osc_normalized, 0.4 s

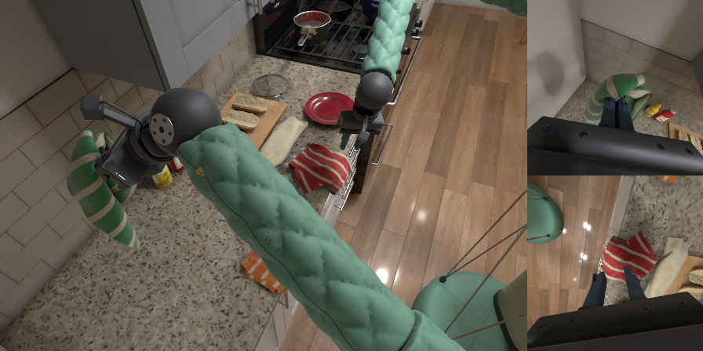R 653 -209 633, 16 -8 -98, 98 11 15, 32. L 1113 178 981, 84 -14 -53, -16 -99 0, 4. Base. Camera 796 518 1366, 11 -64 -76, -99 -7 -8

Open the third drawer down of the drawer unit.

[-0.237, -0.174, -0.174, 0.035, 0.023, -0.151, 0.42, 0.000, 0.001, 0.003, 0.000, 0.000, 0.000, 0.98, 0.000, 0.000, 0.000]
